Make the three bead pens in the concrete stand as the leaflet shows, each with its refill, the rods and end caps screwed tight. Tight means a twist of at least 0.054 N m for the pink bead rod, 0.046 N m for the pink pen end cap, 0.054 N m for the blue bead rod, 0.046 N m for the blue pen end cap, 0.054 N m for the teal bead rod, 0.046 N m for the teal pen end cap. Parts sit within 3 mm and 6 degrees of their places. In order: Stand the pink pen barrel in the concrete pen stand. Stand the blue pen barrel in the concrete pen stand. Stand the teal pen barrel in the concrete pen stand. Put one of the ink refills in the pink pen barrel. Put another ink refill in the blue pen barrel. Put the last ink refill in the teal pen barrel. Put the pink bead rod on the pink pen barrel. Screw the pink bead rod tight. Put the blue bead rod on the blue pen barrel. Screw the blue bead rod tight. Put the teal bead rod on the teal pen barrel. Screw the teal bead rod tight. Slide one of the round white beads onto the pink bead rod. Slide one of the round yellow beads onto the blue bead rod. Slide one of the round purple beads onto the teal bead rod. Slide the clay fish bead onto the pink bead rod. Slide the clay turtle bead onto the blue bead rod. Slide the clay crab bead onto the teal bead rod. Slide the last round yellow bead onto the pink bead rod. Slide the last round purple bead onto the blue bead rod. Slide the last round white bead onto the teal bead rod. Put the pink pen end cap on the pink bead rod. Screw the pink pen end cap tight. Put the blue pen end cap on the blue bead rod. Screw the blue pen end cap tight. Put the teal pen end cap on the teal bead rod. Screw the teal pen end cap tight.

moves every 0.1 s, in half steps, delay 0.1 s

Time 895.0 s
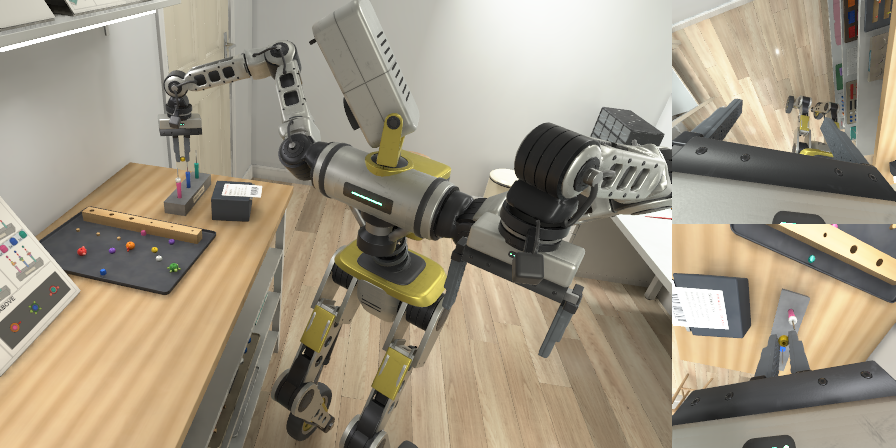C531 R401646566500600499407499463014e471573566 L557596355500600500419500558110e612561396

R492498574
R495512540
R497516515
hold
R500502500
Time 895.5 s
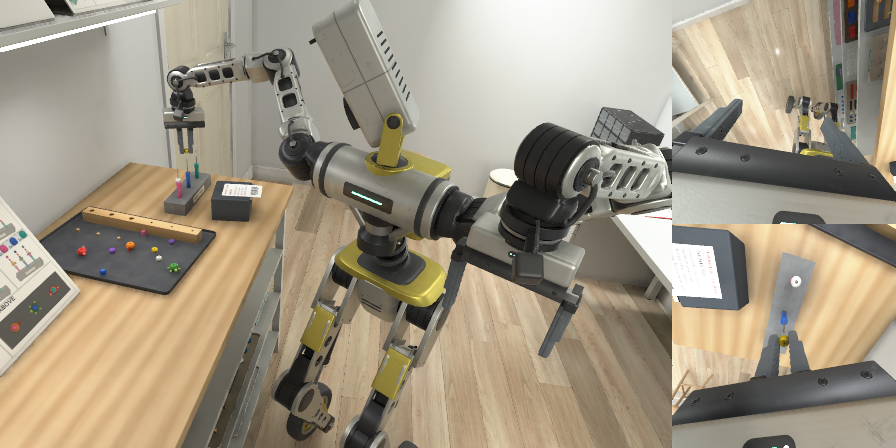C531 R400648577500600500407500463014e470576568 L557596355500600500419500558110e613561396

hold
R500500500
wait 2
R500510500
R500518498
R500520498
R500514500
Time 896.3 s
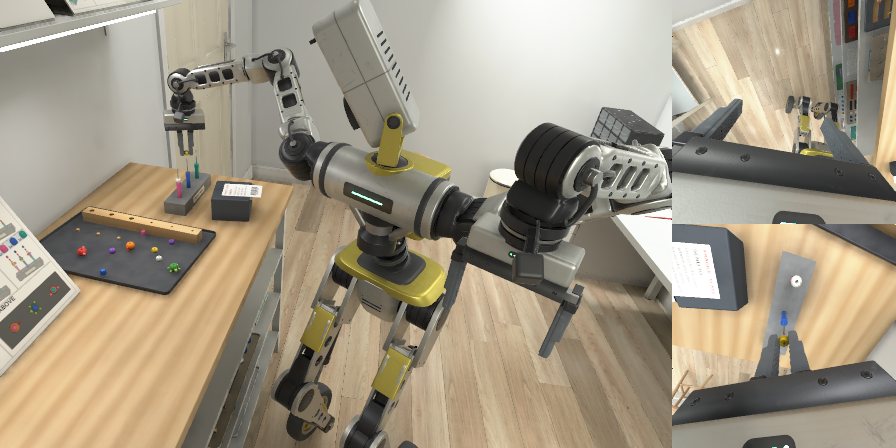C531 R400650577500600500407500463014e469577568 L557596355500600500419500558110e613561396

R500512500
R500510500
hold
hold
hold
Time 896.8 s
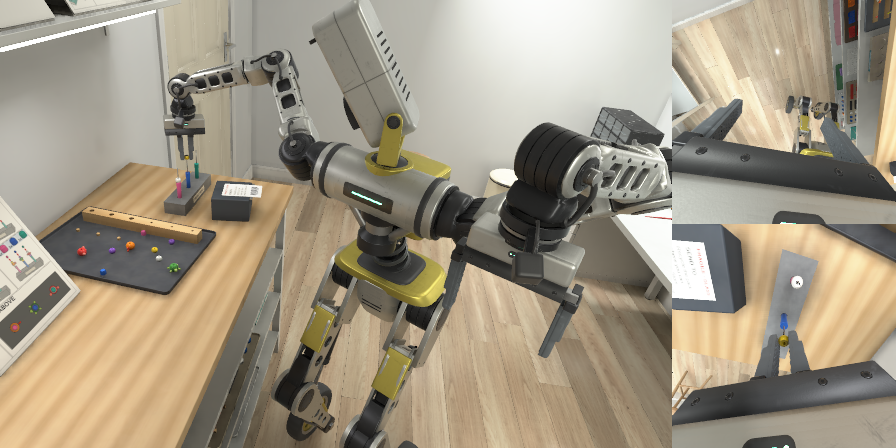C531 R400653577500600500407500463014e469578569 L557596355500600500419500558110e613561396

R500516500
R500532500
R500542500
R500540500
R500532500
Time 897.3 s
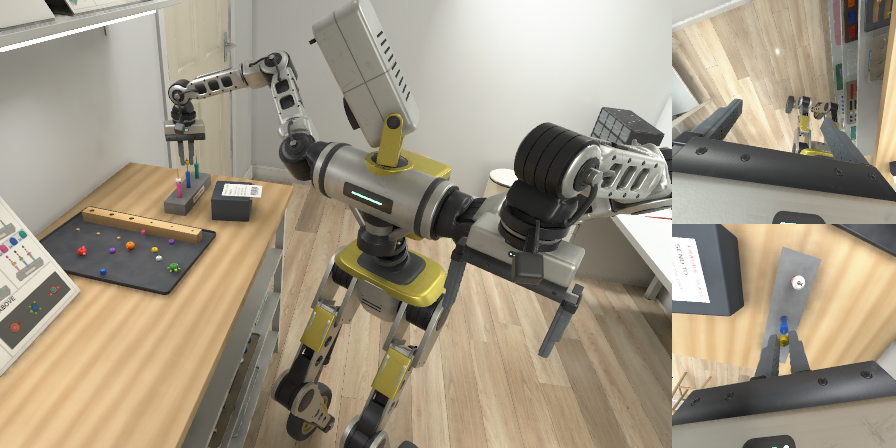C531 R400660577500600500407500463014e467580569 L557596355500600500419500558110e613561396

R500524500
R500514500
hold
hold
R500500500500500500512
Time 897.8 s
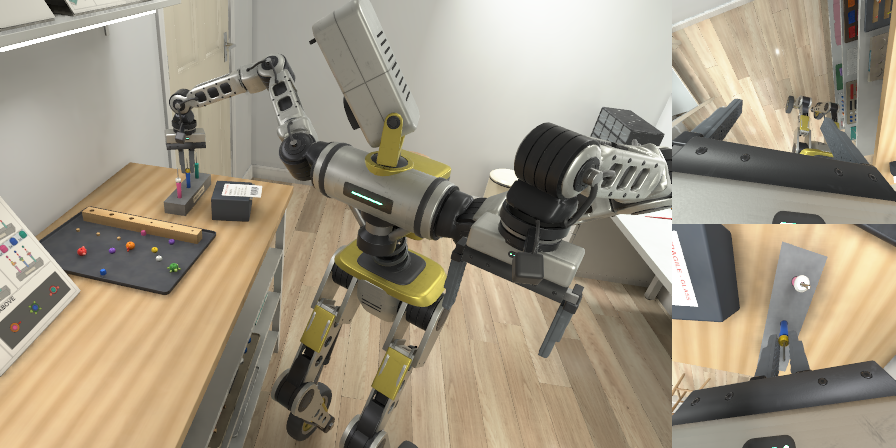C531 R400664577500600500407500463014e466581570 L557596355500600500419500558110e613561396

hold
hold
hold
R500496500
R500482500
